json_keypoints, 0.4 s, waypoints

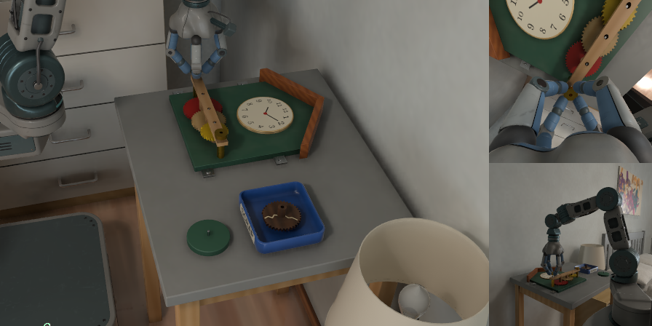R 502 -41 82, 0 0 -100, -98 20 0, 21, tips 0 -19 157, 20 0 157, 0 21 157, -20 0 157. Base. Camera 256 -1266 937, 21 71 -67, 97 -25 4
{"arm": {"points": [502.5, -40.8, 201.8, 522.2, -44.9, 81.8, 482.3, -36.7, 81.8], "thumb": [0.0, -19.2, 156.9], "index": [19.8, 0.0, 156.9], "middle": [0.0, 20.6, 157.1], "ring": [-20.1, 0.0, 156.7]}, "base": [0.0, 0.0, 0.000]}

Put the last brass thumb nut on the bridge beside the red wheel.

{"arm": {"points": [502.5, -40.9, 198.2, 515.1, -43.5, 78.1, 489.6, -38.2, 78.2], "thumb": [0.0, -9.9, 152.4], "index": [5.8, 0.0, 149.6], "middle": [0.0, 5.2, 149.2], "ring": [-6.3, 0.0, 149.8]}}
